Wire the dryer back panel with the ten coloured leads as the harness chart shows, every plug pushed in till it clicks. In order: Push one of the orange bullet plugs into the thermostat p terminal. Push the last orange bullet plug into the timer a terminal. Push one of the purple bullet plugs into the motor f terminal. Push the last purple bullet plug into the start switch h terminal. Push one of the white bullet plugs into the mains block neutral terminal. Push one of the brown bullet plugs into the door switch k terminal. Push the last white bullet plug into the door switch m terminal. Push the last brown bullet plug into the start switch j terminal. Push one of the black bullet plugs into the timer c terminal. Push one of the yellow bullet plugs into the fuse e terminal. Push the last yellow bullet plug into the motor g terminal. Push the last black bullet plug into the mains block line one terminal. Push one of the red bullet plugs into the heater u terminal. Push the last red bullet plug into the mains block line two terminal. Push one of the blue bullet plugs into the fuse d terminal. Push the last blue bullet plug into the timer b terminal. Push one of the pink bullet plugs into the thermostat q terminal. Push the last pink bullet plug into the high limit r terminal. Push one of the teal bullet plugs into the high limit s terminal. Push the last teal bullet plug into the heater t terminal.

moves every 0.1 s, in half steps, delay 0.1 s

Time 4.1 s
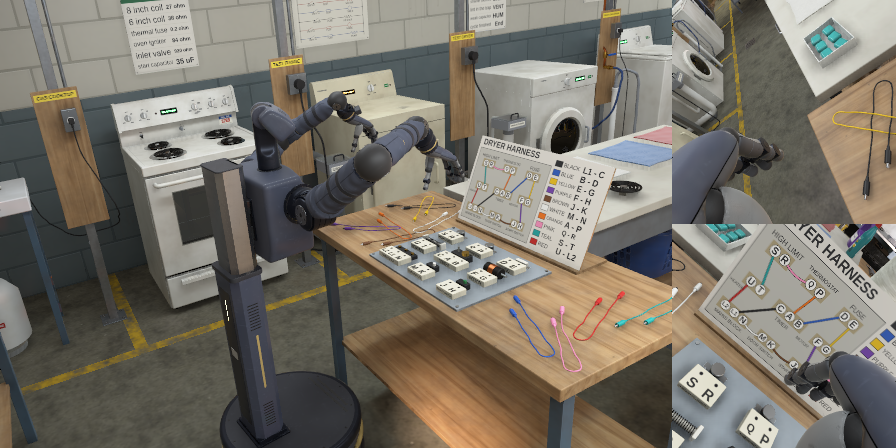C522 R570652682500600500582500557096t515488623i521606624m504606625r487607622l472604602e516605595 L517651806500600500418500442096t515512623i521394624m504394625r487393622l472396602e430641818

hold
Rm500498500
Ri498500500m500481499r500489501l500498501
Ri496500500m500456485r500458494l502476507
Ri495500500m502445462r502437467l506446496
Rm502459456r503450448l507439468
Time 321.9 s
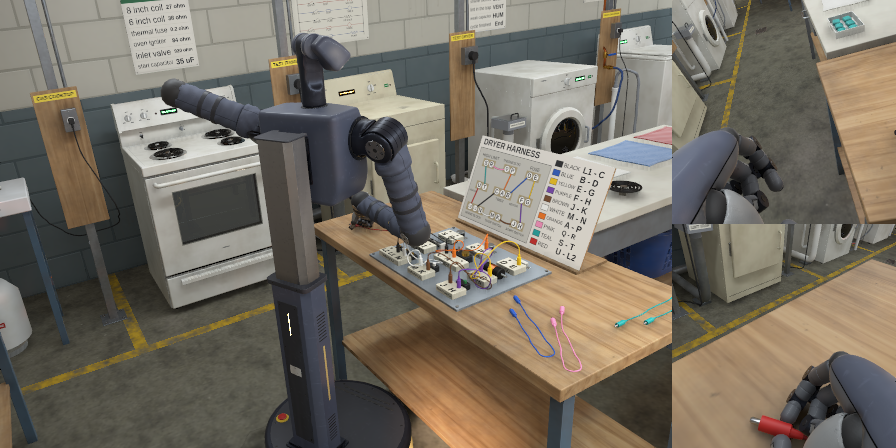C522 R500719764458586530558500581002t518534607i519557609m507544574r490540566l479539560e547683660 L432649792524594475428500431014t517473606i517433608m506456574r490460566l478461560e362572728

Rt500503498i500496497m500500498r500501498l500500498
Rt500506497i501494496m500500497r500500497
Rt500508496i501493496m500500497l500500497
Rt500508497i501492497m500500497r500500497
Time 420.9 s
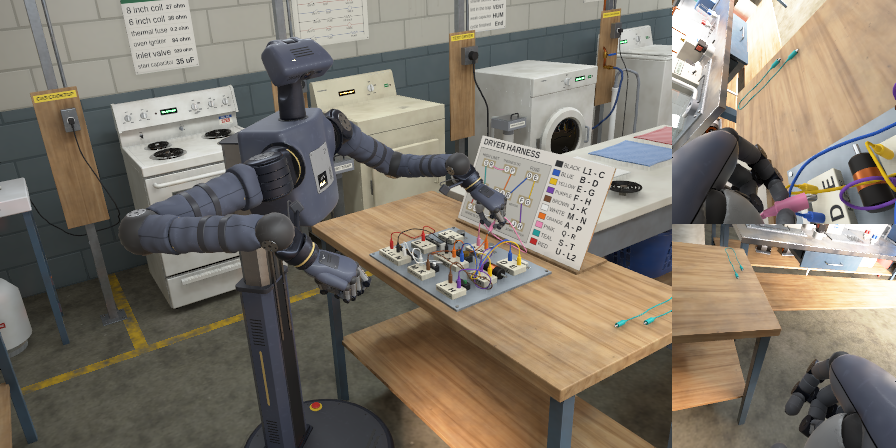C522 R494648508506594534599500484013t517527607i517567608m507543574r490540566l479540559e392610520 L605680658525595517438502578000t518465607i519445608m507455563r490457556l478458551e535644738

L473496589518536470500i505520485
L474496588515536469500i505519486
L477500581512532472500t502483490i504516489m500500499
L479502574508528474500t502481488i504518487
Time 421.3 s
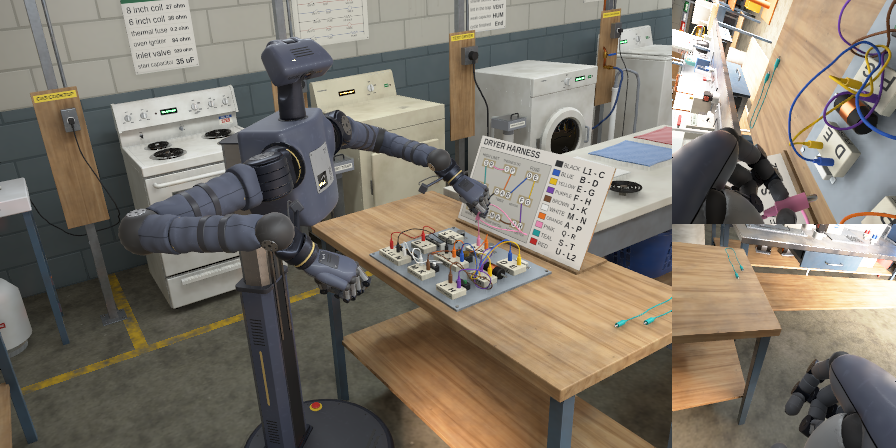C522 R494648508506594534599500484013t517527607i517567608m507543574r490540566l479540559e392610520 L600679677551584518462503592000t518465606i519444608m507455563r490457556l478458551e522621757

L483504559506524478500t501484491i503515490m500499499r500499499l500499499
L488506538504518485500t501489494i502511493
L492508526502514489500i502510493l500500499
L493506525501510492500l500501500
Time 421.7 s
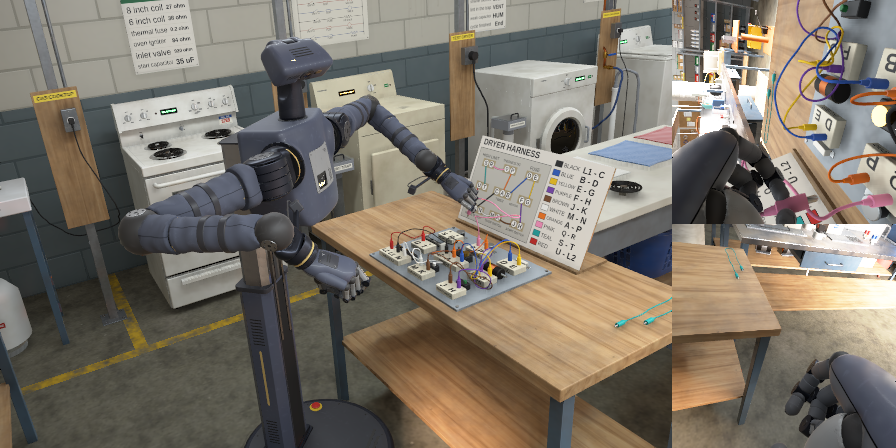C522 R494648508506594534599500484013t517527607i517567608m507543574r490540566l479540559e392610520 L597680688565575512478503597001t517466607i523445609m507454562r490456555l478457550e520601760

L494504526501508492500m500501501
L492504526501510492500
L493506525501510492500
L493506525501508492500
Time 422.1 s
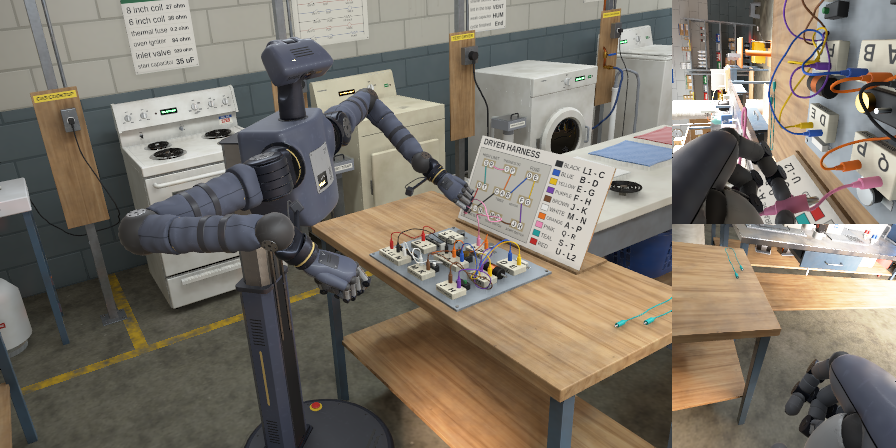C522 R494648508506594534599500484013t517527607i517567608m507543574r490540566l479540559e392610520 L596680693571570508486503599001t517466607i521445608m507455562r490456555l477458550e517598761

L495508524501508492500
L494508522501508492500
L494510522500508493500
L495510521500508493500
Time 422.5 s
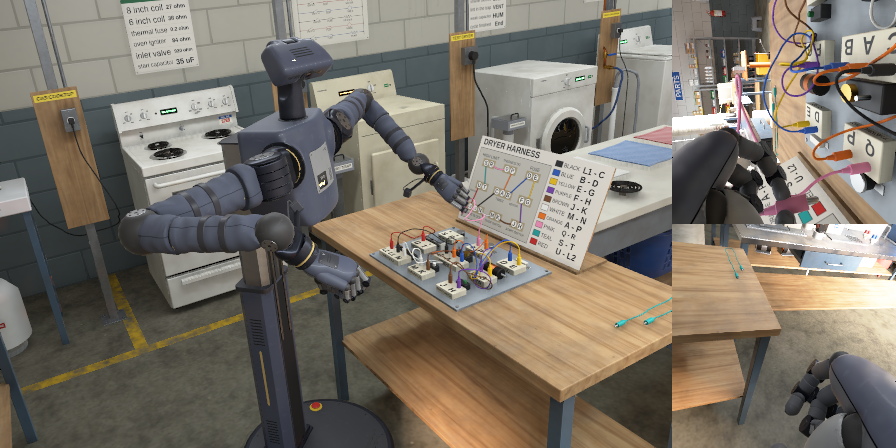C522 R494648508506594534599500484013t517527607i517567608m507543574r490540566l479540559e392610520 L595682698576565504492503600001t517466607i521445608m507455563r490456555l477458550e513599762

L493510517500508493500t504489494i500510494r500501501
L494510519500508493500
L496508518500508493500
L496508518500508493500
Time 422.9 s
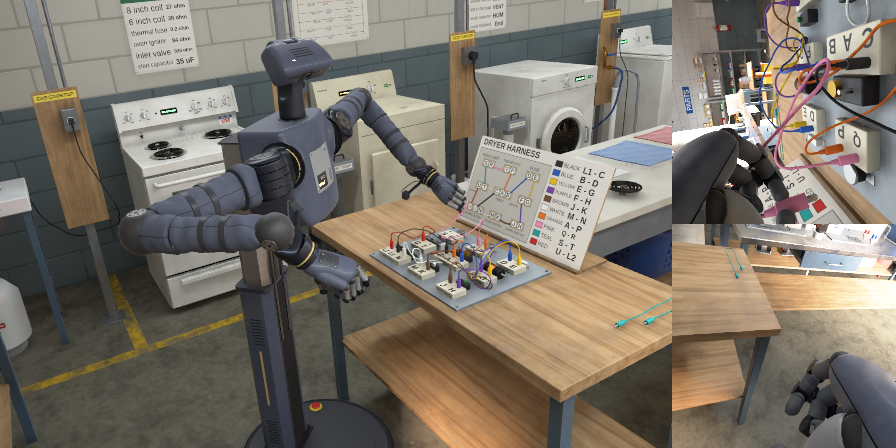C522 R494648508506594534599500484013t517527607i517567608m507543574r490540566l479540559e392610520 L594684702579561499498504600001t519466606i519445608m507455563r490457556l477458550e513598762

L494508519500508493500
L495518524500510490500
L493546532499518481500
L492566533498522480500
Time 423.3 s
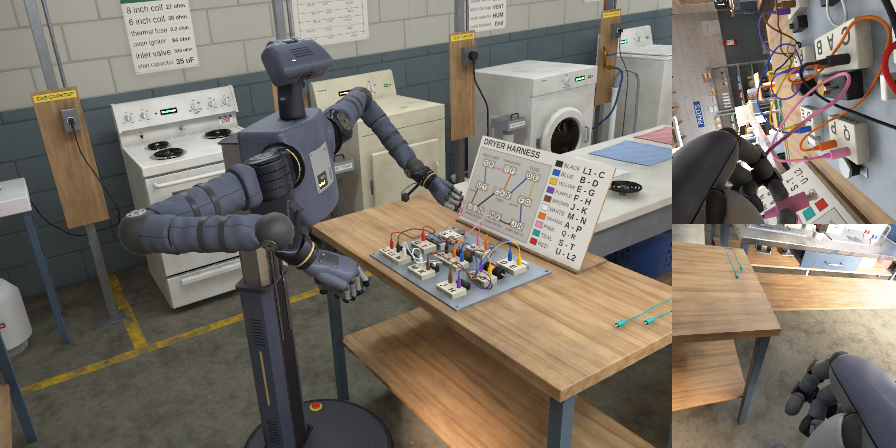C522 R494648508506594534599500484013t517527607i517567608m507543574r490540566l479540559e392610520 L593687707583555493506504600001t519466606i519445608m507455563r490457556l477458550e514600762

L492566520498518484500t501488494
L497550507499510491500
L499524498499504496500
L499506498t501489494
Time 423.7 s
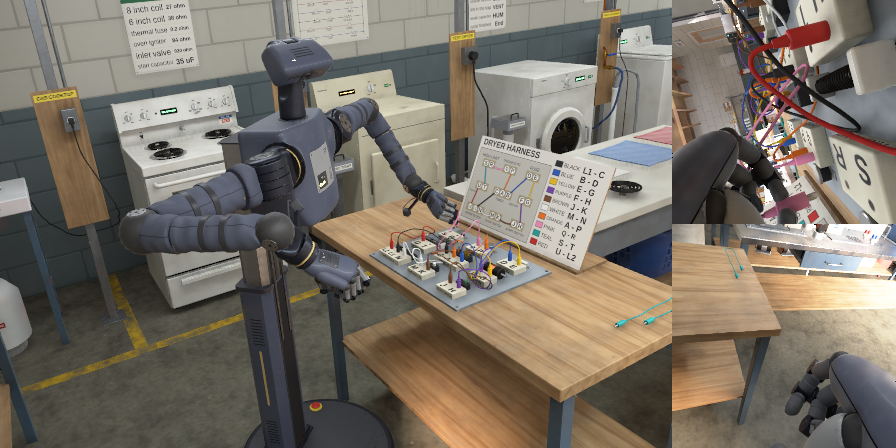C522 R494648508506594534599500484013t517527607i517567608m507543574r490540566l479540559e392610520 L592699710587546482518504598001t519466606i519445608m507455563r490457556l477458550e519608760

hold
hold
L498506501504500499500
L498514501507500500500t501488494
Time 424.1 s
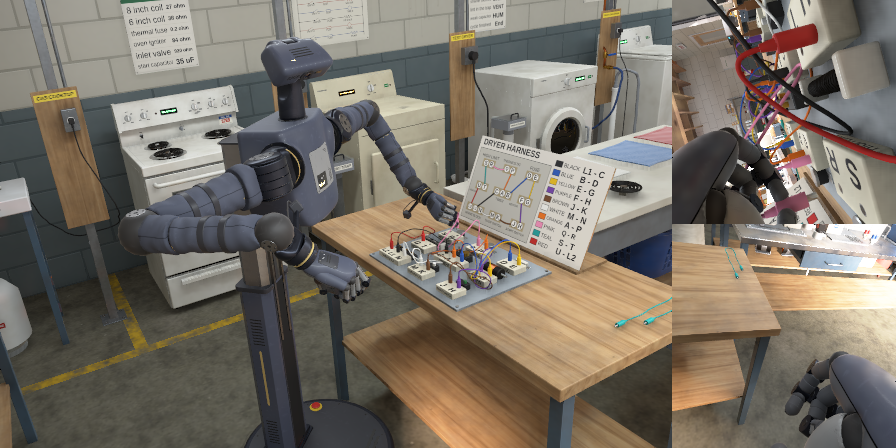C522 R494648508506594534599500484013t517527607i517567608m507543574r490540566l479540559e392610520 L591699710587545482518504598001t519466606i519445608m507455563r490457556l477458550e519609760

L500516500506500498500
L500516500
hold
hold
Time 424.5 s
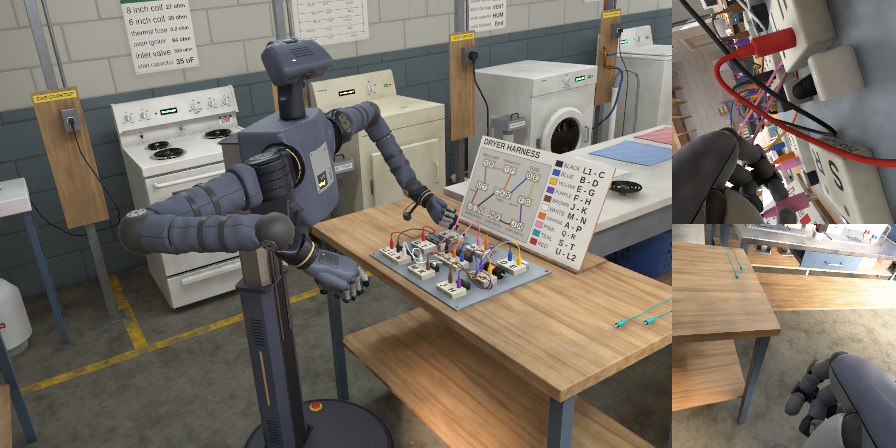C522 R494648508506594534599500484013t517527607i517567608m507543574r490540566l479540559e392610520 L591703710588545484518500598001t518466606i519445608m507455563r490457556l477458550e519611760

hold
L500504500
L500506500
L500508500
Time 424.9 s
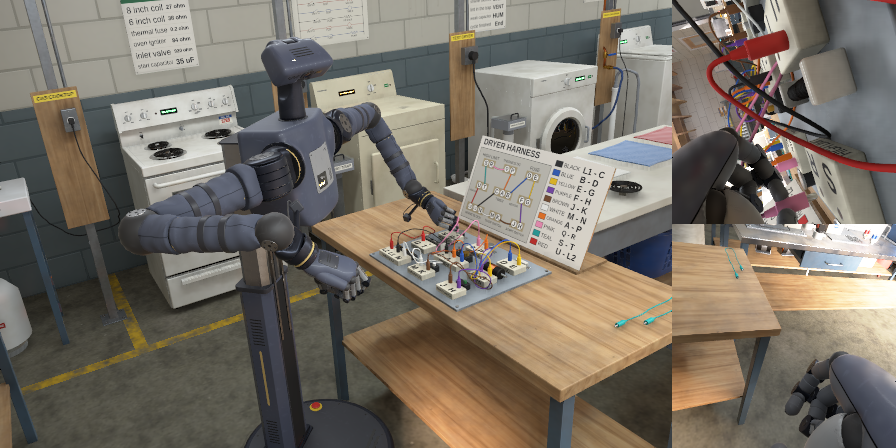C522 R494648508506594534599500484013t517527607i517567608m507543574r490540566l479540559e392610520 L591704710588545484518500598001t518466606i519445608m507455563r490457556l477458550e520611760

L500508500
L500506500
L500506500
L498508501
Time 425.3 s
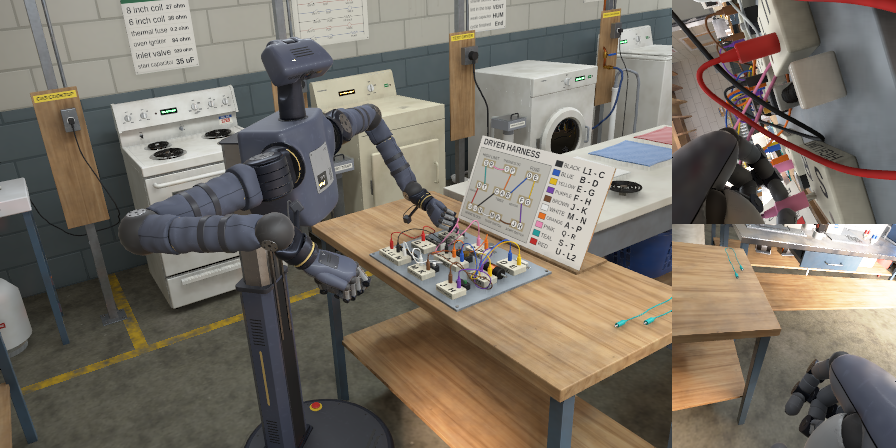C522 R494648508506594534599500484013t517527607i517567608m507543574r490540566l479540559e392610520 L591705710588545484518500598001t518465606i519444608m507455563r490457556l477458550e520612759

L500508503t502485492i503513492
L500510503t502483490i503515490
L501510502t503481488i504518488
L500512503501500502500t504479487i505520486
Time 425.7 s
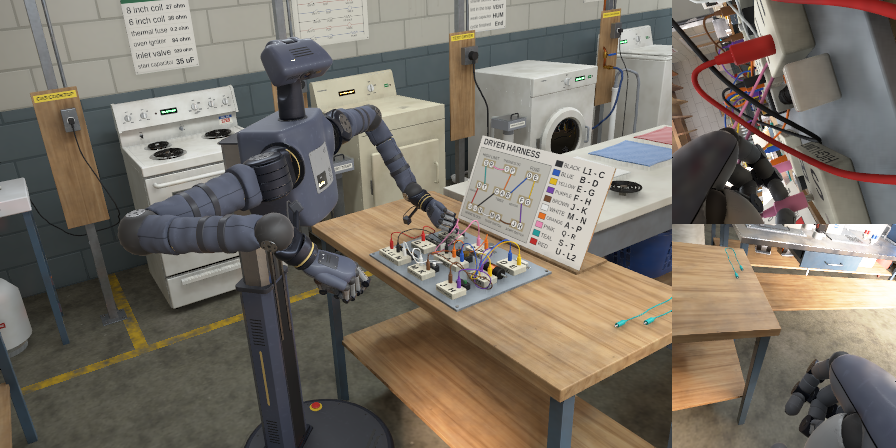C522 R494648508506594534599500484013t517527607i517567608m507543574r490540566l479540559e392610520 L591706710588545483518500598000t517465606i519444608m507455563r490457556l477458550e520613759

L501512504t504477485i505522484
L500514503t504476484i505522483
L501518504
L501520504
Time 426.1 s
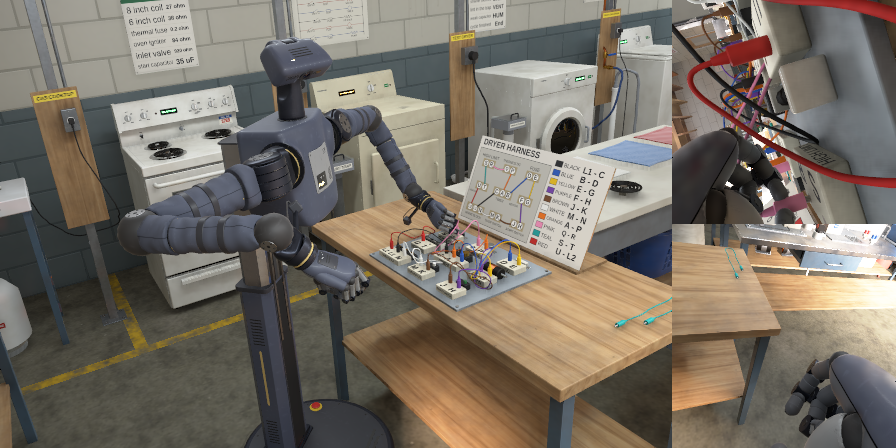C522 R493649508506594534599500484013t517527607i517567608m507543574r490540566l479540559e392610520 L591706710588545483519500598000t516464606i518444608m507455563r490457556l477458550e521614759

L499522506
L499522506
L499518506
L499520506
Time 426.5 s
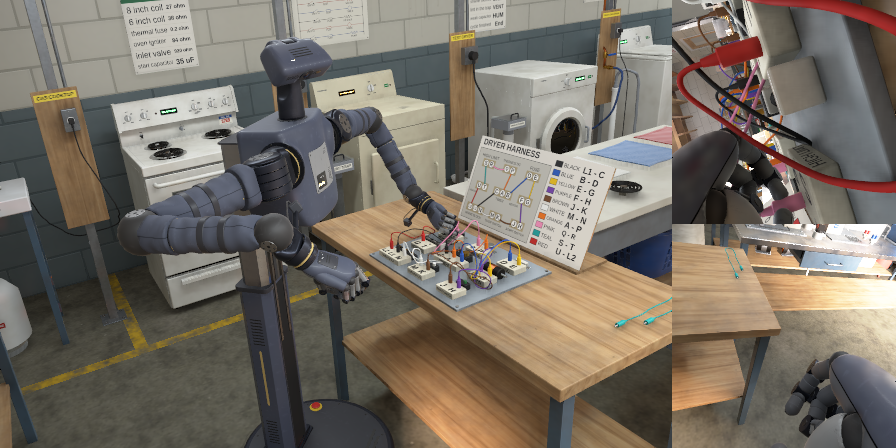C522 R493648508506594534599500484013t517527607i517567608m507543574r490540566l479540559e392610520 L591707710588545483518500598000t516464606i518444608m507455563r490457556l477458550e521615759

hold
hold
L500512503t504482489i504518487
L500504500t501494497i501507497
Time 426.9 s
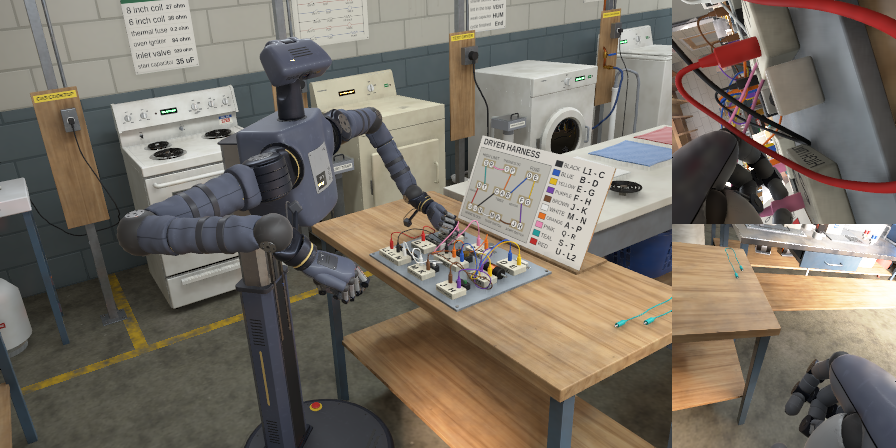C522 R493649508506594534599500484013t517527607i517567608m507543574r490540566l479540559e392610520 L591708710588545483518500598000t516464606i518444608m507455563r490457556l477458550e521615759

L500502500t500501500i500499500
L501500502t500502500i500498500
L501498502t500503500i499497500
L503496500t500504500i499496500
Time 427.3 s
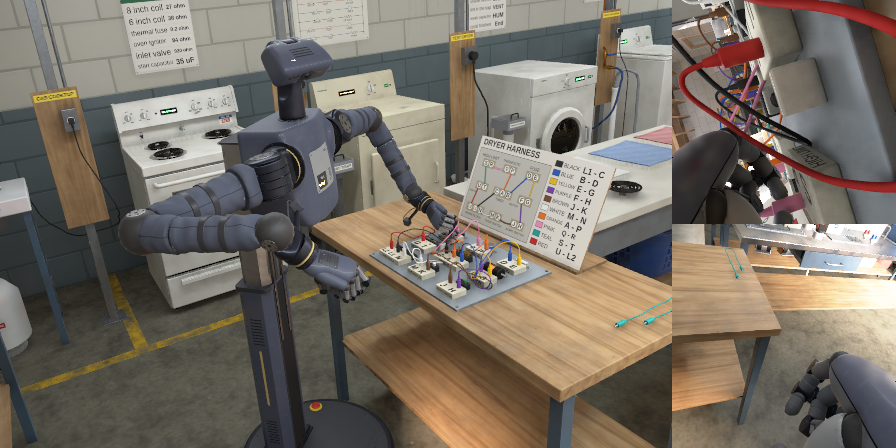C522 R494648508506594534599500484013t517527607i517567608m507543574r490540566l479540559e392610520 L591707710587546484518500598003t515467606i518441609m507455563r490457556l477458550e520614759

L502494499t501509501i499490499m500501505r500502504l501502502
L500494500t501505501i499492499m500501506r500501504l501502505
Lm500500506r500502507l501503505
Lt501500500i500499500m499500506l501501505
